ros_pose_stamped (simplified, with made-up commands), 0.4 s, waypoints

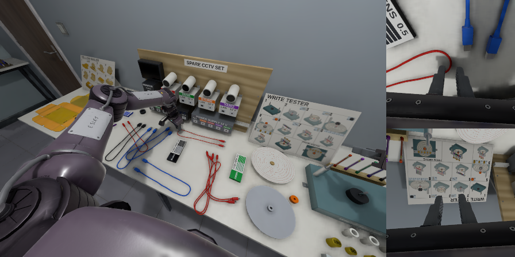R 554 -361 315, 76 20 -62, -26 97 0, 26. L 642 367 31, 19 -8 -98, 39 92 0, 18. Base. Head 24 46. Camera 129 32 658, 63 28 -72, 41 -91 0
right_pose: {position: {x: 0.5535, y: -0.3611, z: 0.3151}, orientation: {x: -0.116, y: 0.892, z: 0.056, w: 0.433}}
right_gripper: {position: 0.0263}
left_pose: {position: {x: 0.6420, y: 0.3674, z: 0.0313}, orientation: {x: 0.195, y: 0.975, z: -0.022, w: 0.103}}
left_gripper: {position: 0.0183}
base: {forward: 0.0000, left: 0.0000, turn_left: 0.000}
head: {pan: 0.417, tilt: 0.804}

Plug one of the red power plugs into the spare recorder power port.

right_pose: {position: {x: 0.5534, y: -0.3610, z: 0.3153}, orientation: {x: -0.116, y: 0.892, z: 0.057, w: 0.434}}
left_pose: {position: {x: 0.6440, y: 0.3668, z: 0.0153}, orientation: {x: 0.187, y: 0.977, z: -0.021, w: 0.103}}
